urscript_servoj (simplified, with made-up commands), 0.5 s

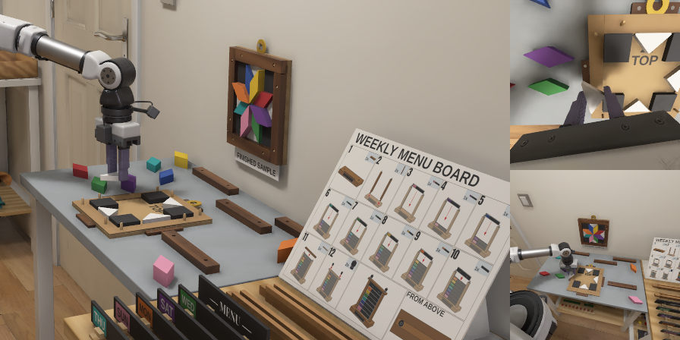R joints -86 99 99 128 89 77 114, 588 149 67, 1 0 -100, 42 -91 0, 32. Torso joints 589. Base. Camera 294 -1666 598, 31 91 -27, 95 -31 4
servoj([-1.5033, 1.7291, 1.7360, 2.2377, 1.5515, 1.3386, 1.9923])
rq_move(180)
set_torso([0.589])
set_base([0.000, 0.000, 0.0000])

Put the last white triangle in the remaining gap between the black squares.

servoj([-1.3823, 1.6783, 1.8116, 2.2020, 1.6287, 1.3051, 2.1179])
rq_move(196)
set_base([0.000, 0.000, -0.0001])
